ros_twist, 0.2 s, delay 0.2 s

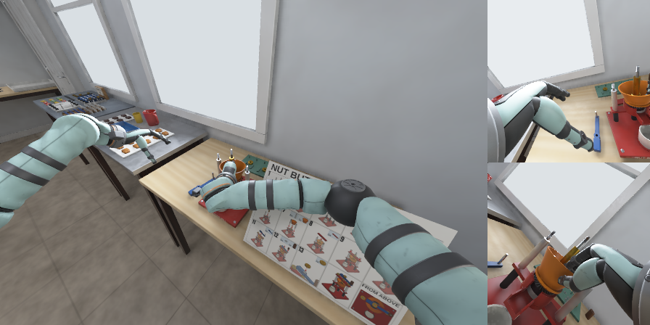R 580 87 1008, 55 -2 -83, 82 -14 55, 0, tips 13 31 104, 20 43 105, 6 45 105. L 580 325 1108, 12 -50 -86, -98 7 -17, 81, tips 13 9 103, 20 -87 105, 5 -88 106. Base. Head 4 32. Camera 134 9 1414, 79 6 -61, 7 -100 0

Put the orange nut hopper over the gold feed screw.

right_twist: {linear: {x: 0.011, y: 0.003, z: -0.008}, angular: {x: 0.00, y: 0.00, z: 0.00}}
right_gripper: {position: 0.000}
right_thumb: {thumb_x: 0.000, thumb_y: 0.000, thumb_z: 0.000}
right_index: {index_x: 0.000, index_y: 0.000, index_z: 0.000}
right_middle: {middle_x: 0.000, middle_y: 0.000, middle_z: 0.000}
left_twist: {linear: {x: 0.000, y: 0.000, z: 0.000}, angular: {x: 0.00, y: 0.00, z: 0.00}}
left_gripper: {position: 0.081}
left_thumb: {thumb_x: 0.000, thumb_y: 0.000, thumb_z: 0.000}
left_index: {index_x: 0.000, index_y: 0.000, index_z: 0.000}
left_middle: {middle_x: 0.000, middle_y: 0.000, middle_z: 0.000}
cmd_vel: {linear: {x: 0.000, y: 0.000}, angular: {z: 0.00}}
head: {pan: 0.00, tilt: 0.00}
